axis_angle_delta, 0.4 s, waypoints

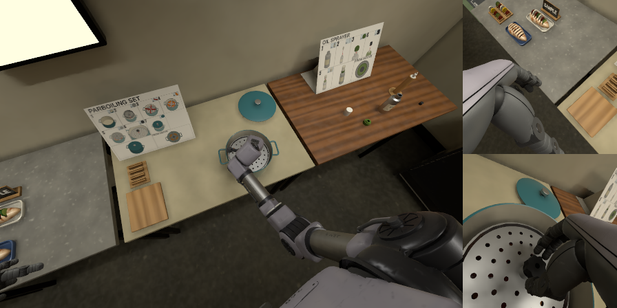R 472 -325 115, -2 -1 -100, 58 -81 0, 39, tips 14 20 124, 23 74 125, 5 74 125, -11 40 66, -27 38 59. L 426 385 446, 3 -51 -86, -47 -77 44, 96, tips 15 12 123, 26 -105 124, 5 -106 125, -16 -106 122, -40 -102 103. Base. Head -35 66. Camera 209 -34 933, 33 -23 -91, -57 -82 0

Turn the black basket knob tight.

right position: 0.0 0.0 -0.1; rotation: 0.01 -0.01 1.00 50.3; thumb: 0.0 -0.1 0.0; index: 0.0 0.0 0.0; middle: 0.0 0.0 0.0; ring: 0.0 0.0 0.0; little: 0.0 0.0 -0.1
left position: 0.0 0.0 0.0; thumb: 0.0 0.0 0.0; index: 0.0 0.0 0.0; middle: 0.0 0.0 0.0
